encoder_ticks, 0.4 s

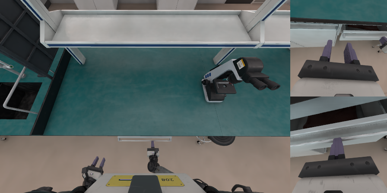R joints -19 11 -62 66 -95 -60 -56, 140 -65 751, 89 0 -46, 0 -100 0, 0. L joints -35 63 -68 115 -85 -64 -57, 51 303 925, 81 -14 -57, -17 -98 0, 36. Torso joints 568. Base. Head 0 69. Camera 216 0 1691, 36 0 -93, 0 -100 0
1828,2177,1340,2803,972,1367,1411,0,1651,2764,1270,3353,1075,1322,1394,36,568,0,0,2048,2048,2830

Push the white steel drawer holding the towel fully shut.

1855,2171,1345,2787,968,1373,1420,0,1651,2764,1270,3354,1075,1323,1394,36,568,0,0,2048,2047,2830
